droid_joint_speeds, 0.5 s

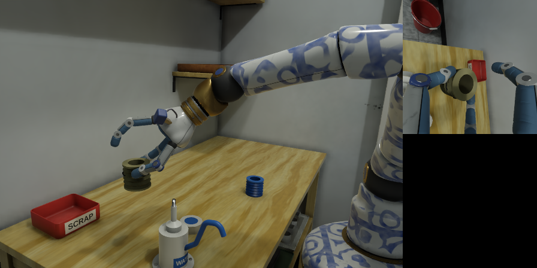R joints 96 -39 89 112 88 42 -8, 603 178 222, 72 25 -65, 59 -71 39, 69, tips 0 -37 148, 45 26 146, -33 21 148. Torso joints 389. Base. Camera 320 719 428, 24 -94 -24, -97 -26 3

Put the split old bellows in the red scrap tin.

[0.87, -0.40, 0.49, -0.74, 0.10, 0.06, 0.29, 0.62, 0.000, 0.000, 0.000, 0.000, 0.000, 0.000, 0.000, 0.000, 0.000, 0.000, 0.000, 0.000, 0.000]
